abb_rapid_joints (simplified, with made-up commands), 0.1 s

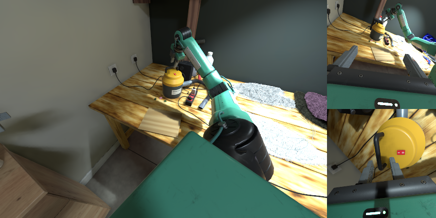R joints 47 64 -8 84 -128 100 103, 606 -685 1031, 41 -21 -89, -84 29 -46, 38. L joints 43 24 -9 105 -75 80 -20, 580 118 1104, 5 -99 -13, -96 -8 27, 110. Torso joints 553. Camera 111 -61 1348, 49 -52 -70, -72 -69 0
T_ROB_R: MoveAbsJ [46.8,64.1,-8.5,83.6,-128.4,100.4,102.6], v10, fine, tool0;
T_ROB_R: g_MoveTo 38.3;
T_ROB_L: MoveAbsJ [42.7,23.6,-9.0,104.7,-75.4,80.3,-19.9], v10, fine, tool0;
T_ROB_L: g_MoveTo 110.0;
Set_torso [553.3];

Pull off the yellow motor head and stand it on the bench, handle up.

T_ROB_R: MoveAbsJ [47.2,63.6,-9.0,82.7,-128.9,100.1,102.6], v40, fine, tool0;
T_ROB_L: MoveAbsJ [42.7,23.6,-9.0,104.6,-75.4,80.3,-20.0], v10, fine, tool0;
